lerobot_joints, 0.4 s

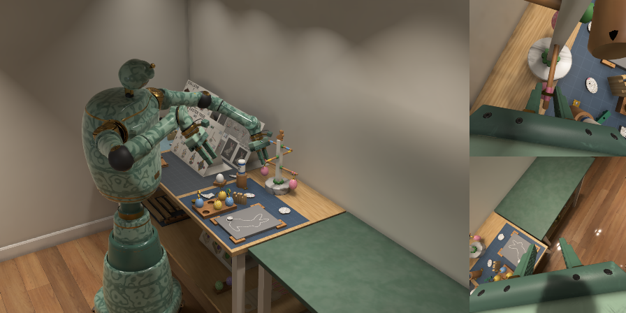R joints 108 59 -80 123 109 -107 98, 486 -254 468, 61 -1 -80, -2 -100 -1, 46. L joints 76 56 -99 57 129 -49 147, 576 458 129, 39 -26 -88, -54 -84 0, 23. Torso joints 403. Base. Camera 1007 -2051 1368, -21 88 -43, 97 23 0
{"right_j1.pos": 108.3, "right_j2.pos": 59.2, "right_j3.pos": -79.7, "right_j4.pos": 122.7, "right_j5.pos": 108.9, "right_j6.pos": -107.4, "right_j7.pos": 98.0, "right_grip.pos": 42, "left_j1.pos": 75.8, "left_j2.pos": 56.3, "left_j3.pos": -98.8, "left_j4.pos": 57.3, "left_j5.pos": 129.3, "left_j6.pos": -48.9, "left_j7.pos": 147.2, "left_grip.pos": 21, "t1.pos": 402.5, "forward.pos": 0.0, "left.pos": 0.0, "turn_left.pos": 0.0}

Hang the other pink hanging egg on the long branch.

{"right_j1.pos": 108.3, "right_j2.pos": 59.2, "right_j3.pos": -79.7, "right_j4.pos": 122.7, "right_j5.pos": 108.9, "right_j6.pos": -107.3, "right_j7.pos": 98.0, "right_grip.pos": 42, "left_j1.pos": 75.6, "left_j2.pos": 55.8, "left_j3.pos": -98.8, "left_j4.pos": 56.5, "left_j5.pos": 129.7, "left_j6.pos": -49.2, "left_j7.pos": 147.3, "left_grip.pos": 19, "t1.pos": 402.6, "forward.pos": 0.0, "left.pos": 0.0, "turn_left.pos": 0.0}
